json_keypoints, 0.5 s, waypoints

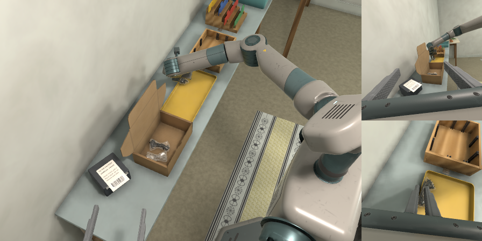R 732 -503 24, 14 -58 -80, -97 -24 1, 15. L 505 274 292, 43 -90 -10, -90 -43 -3, 128. Camera 177 488 1242, 29 -50 -82, -87 -49 0
{"right": {"points": [715.3, -433.3, 119.9, 749.0, -498.6, 23.5, 715.3, -507.1, 23.7]}, "left": {"points": [453.5, 381.8, 304.2, 438.3, 242.4, 289.9, 571.9, 306.0, 293.8]}}

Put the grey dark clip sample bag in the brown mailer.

{"right": {"points": [715.0, -432.4, 129.4, 746.4, -498.3, 33.0, 717.1, -505.7, 33.2]}, "left": {"points": [453.4, 381.6, 304.3, 438.3, 242.1, 290.0, 571.8, 305.8, 293.8]}}
